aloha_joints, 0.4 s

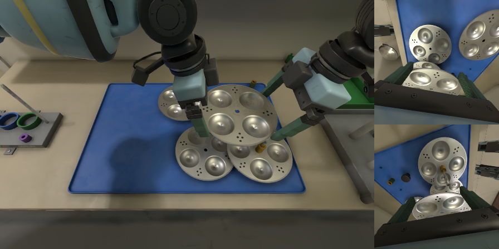R joints 126 59 -84 124 106 -80 -20, 418 -187 157, 3 32 -95, -100 6 -1, 110. L joints 133 18 -94 105 106 -70 -8, 427 -38 156, -2 -30 -95, 100 -7 0, 110. Torso joints 389. Base. Head 0 56. Camera 192 0 441, 56 0 -83, 0 -100 0
[2.323, 0.321, -1.635, 1.840, 1.855, -1.225, -0.139, 1.00, 2.191, 1.026, -1.474, 2.172, 1.846, -1.389, -0.350, 1.00, 0.389, 0.000, 0.000, 0.000, -0.001, 0.972]

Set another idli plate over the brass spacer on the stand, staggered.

[2.322, 0.122, -1.632, 1.772, 1.821, -1.156, -0.011, 1.00, 2.163, 1.292, -1.455, 2.270, 1.903, -1.398, -0.514, 1.00, 0.392, 0.000, 0.000, 0.000, -0.001, 0.971]
